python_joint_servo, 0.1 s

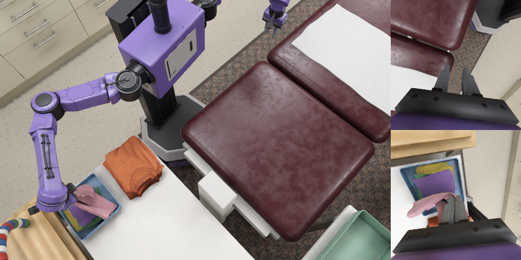R joints 79 128 104 95 -33 -143 -58, 122 -683 954, -30 6 -95, -94 16 30, 6. L joints 91 105 102 132 55 123 -105, 329 407 942, 0 0 -100, -100 0 0, 30. Torso joints 671. Base. Camera 654 -547 2024, -26 30 -92, 80 60 -4
right.servo_j([1.370, 2.237, 1.812, 1.651, -0.577, -2.499, -1.005])
right.gripper.move(0.006)
left.servo_j([1.580, 1.833, 1.777, 2.304, 0.965, 2.150, -1.838])
left.gripper.move(0.030)
torso.move(0.671)
base.move(0.000, 0.000, 0.000)

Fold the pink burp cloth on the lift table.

right.servo_j([1.377, 2.245, 1.804, 1.653, -0.586, -2.499, -1.013])
right.gripper.move(0.000)
left.servo_j([1.580, 1.833, 1.777, 2.303, 0.965, 2.149, -1.838])
